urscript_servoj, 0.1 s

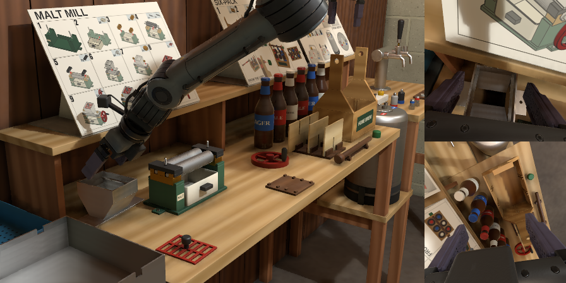R joints -36 117 19 117 -60 10 -124, 396 -419 1174, 2 2 -100, -98 22 -2, 94. L joints 7 57 -31 69 -15 -10 -113, 521 569 917, 67 7 -74, 10 -99 0, 94. Torso joints 709. Base. Camera -347 1329 1332, 57 -76 -30, -80 -60 0
servoj([-0.6331, 2.0421, 0.3230, 2.0479, -1.0510, 0.1676, -2.1711]) # right
rq_move(0) # right
servoj([0.1180, 1.0008, -0.5432, 1.2059, -0.2665, -0.1687, -1.9688]) # left
rq_move(0) # left
set_torso([0.709])
set_base([0.000, 0.000, 0.0000])

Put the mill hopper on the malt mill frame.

servoj([-0.6319, 2.0415, 0.3225, 2.0477, -1.0518, 0.1681, -2.1718]) # right
servoj([0.1202, 0.9916, -0.5484, 1.1952, -0.2585, -0.1673, -1.9759]) # left
set_base([0.000, 0.000, 0.0003])
